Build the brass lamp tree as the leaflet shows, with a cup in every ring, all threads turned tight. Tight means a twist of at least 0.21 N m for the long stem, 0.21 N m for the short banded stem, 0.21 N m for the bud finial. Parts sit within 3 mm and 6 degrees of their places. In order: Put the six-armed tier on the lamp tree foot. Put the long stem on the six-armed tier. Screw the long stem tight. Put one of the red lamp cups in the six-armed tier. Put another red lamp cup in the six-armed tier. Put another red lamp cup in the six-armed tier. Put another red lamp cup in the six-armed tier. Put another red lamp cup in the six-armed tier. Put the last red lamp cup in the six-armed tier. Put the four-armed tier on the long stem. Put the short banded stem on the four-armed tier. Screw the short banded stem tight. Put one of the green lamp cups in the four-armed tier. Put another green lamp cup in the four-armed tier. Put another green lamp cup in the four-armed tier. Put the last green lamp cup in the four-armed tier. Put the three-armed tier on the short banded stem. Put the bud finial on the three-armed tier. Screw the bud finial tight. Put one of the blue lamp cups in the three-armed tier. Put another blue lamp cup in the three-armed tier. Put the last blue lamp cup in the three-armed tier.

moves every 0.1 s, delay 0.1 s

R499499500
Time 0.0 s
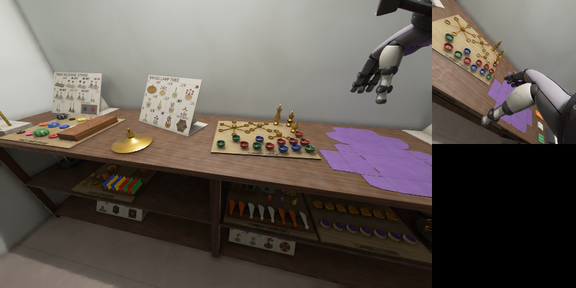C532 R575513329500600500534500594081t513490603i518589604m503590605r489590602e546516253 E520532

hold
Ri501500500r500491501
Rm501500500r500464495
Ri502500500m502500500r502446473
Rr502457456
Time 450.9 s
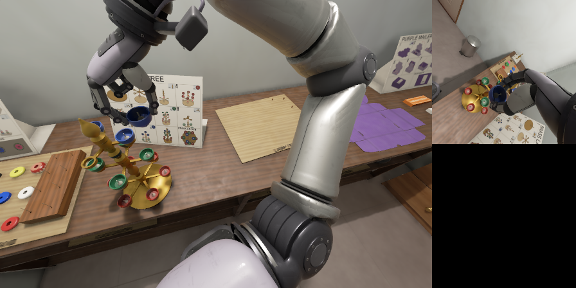C554 R462538299501600500407500463033t512515604i521561605m506562605r491536547e550531313 E469554

R437477486e438479491
R436489486500497501500e438486491
R440511486e449496495
R449532488501498500500e462504500
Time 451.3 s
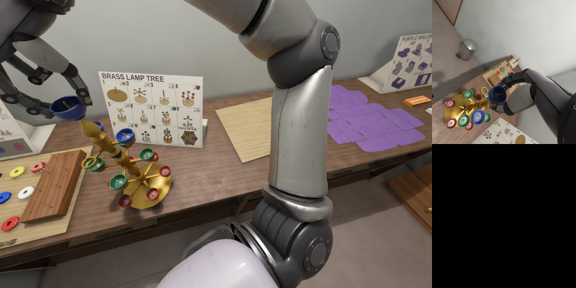C554 R441531294500600500408500460033t512515604i521561605m506562605r491536547e529522310 E469554

R464550492t502512498i499494499m499494499
R477558495500499501500
R488557497
R495548498
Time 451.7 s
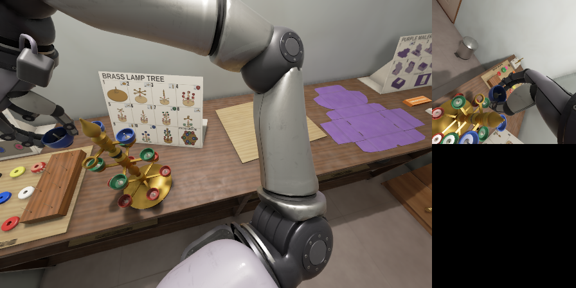C554 R429548292500600500409500459033t513515604i520561605m505562605r491536547e519525311 E469554

R499530498
R500515498
hold
hold
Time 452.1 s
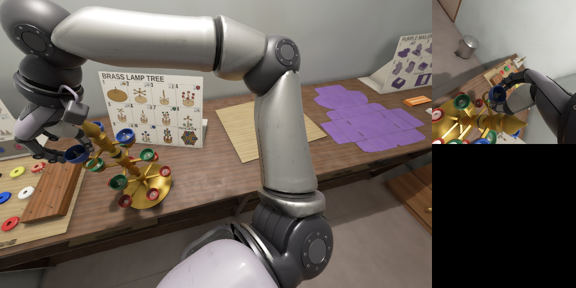C554 R428558291500600500409500459033t513515604i520561605m505561605r491536547e520528314 E469554

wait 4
R500500499
Rt500512498
hold
hold
R500504499
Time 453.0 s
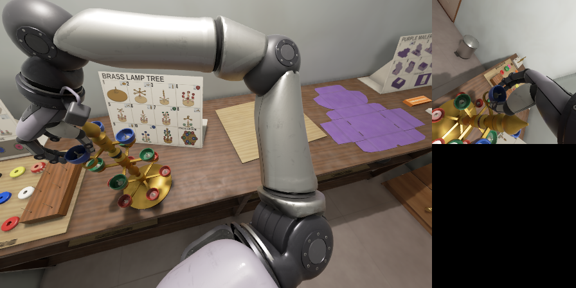C554 R428558291500600500409499459033t513515604i520561605m505561605r491536547e520528314 E469554

R500508499
R500511499
R499510499
R499508499
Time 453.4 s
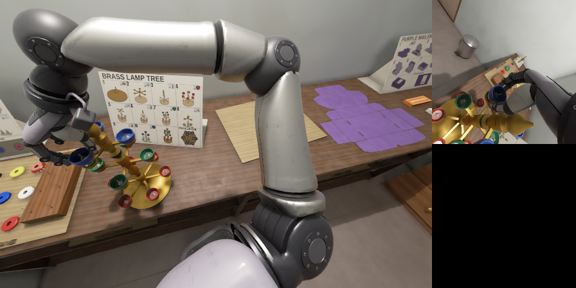C554 R428561291500600500409500459033t513515604i520561605m505561605r491536547e521529315 E469554

R499506499
R500503499e499504502
hold
Rt499512498m501495498
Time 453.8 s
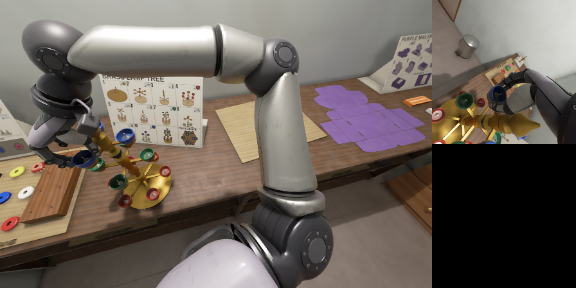C554 R428563291500600500409499459033t513515604i520561605m505561605r491536547e521529316 E469554

hold
hold
Rt500506499i499497499m500497499
R500498499t501500500i499500500m499500500
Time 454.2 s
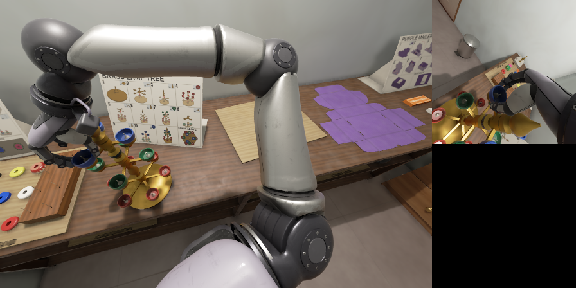C554 R428562291500600500409500459034t512515604i520561605m506562605r491536547e521530316 E469554

R500494499t501498500i500502500m499501500
R500488499t501497500i500503500m499502500
R501477496t500497500i500504500m500504500
R503467491t500493500i500508500m500507500r500499502
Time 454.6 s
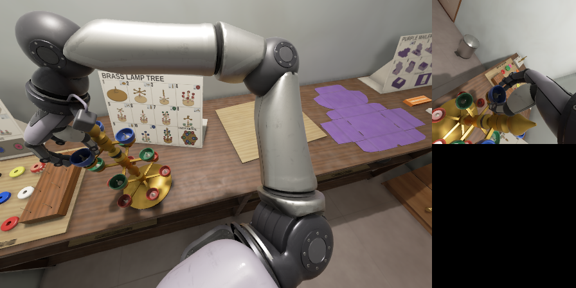C554 R428560291500600500409499459039t513513604i520564605m505564605r491536547e521529315 E469554

R508461479t500495500r500499504
R513459467t500497500i500504500r500499504
R517459458r501499505e505480483
R519461454r501499504
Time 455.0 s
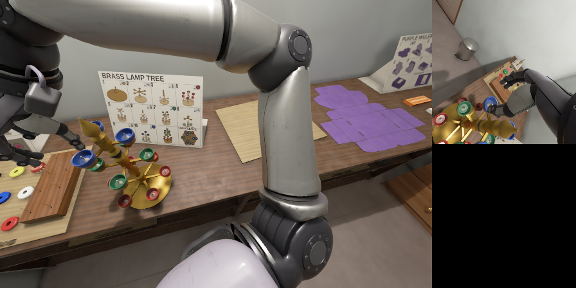C554 R431547284500600500409499459050t512508604i520571605m505570605r491535551e521524311 E469554

R519463453r500499504
R519465454500500499500r500500502
R517470459
R514476467
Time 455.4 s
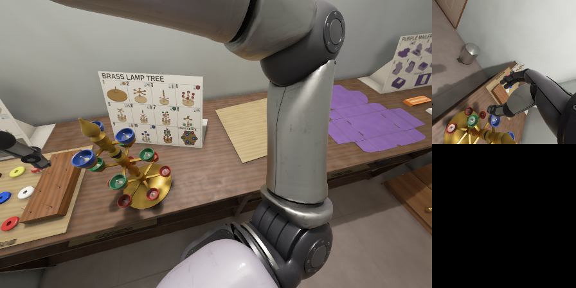C554 R438535269500600500409500459050t512507604i520571605m505570605r492534555e524517305 E469554

R508486479
R504493490
hold
hold
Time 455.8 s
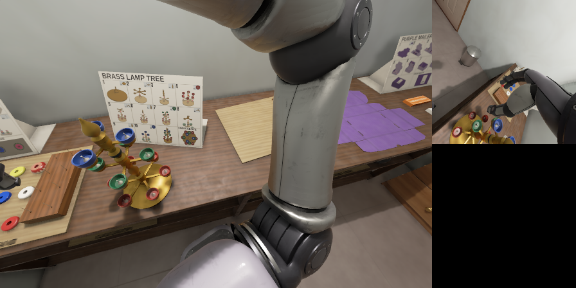C554 R441530262500600500409500459050t512507604i520571605m505570605r492534555e525514300 E469554

hold
hold
hold
hold
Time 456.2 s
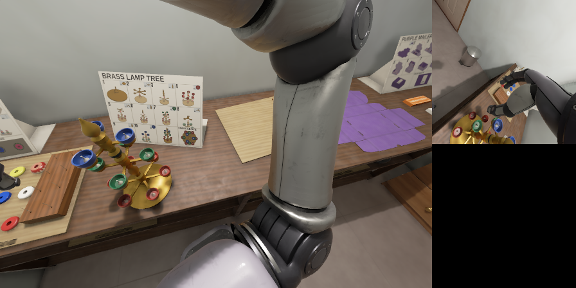C554 R441530262500600500409500459050t512507604i520571605m505570605r492534555e525514300 E469554

hold
hold
R499500499
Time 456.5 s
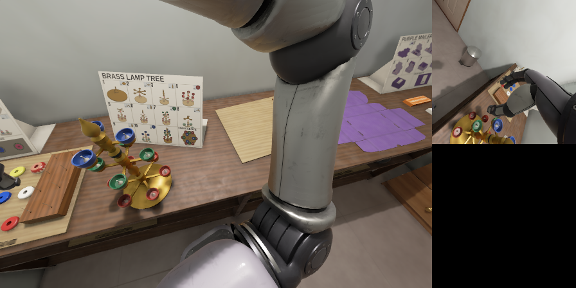C554 R441530262500600500409500459050t512507604i520571605m505570605r492534555e525514300 E469554

done
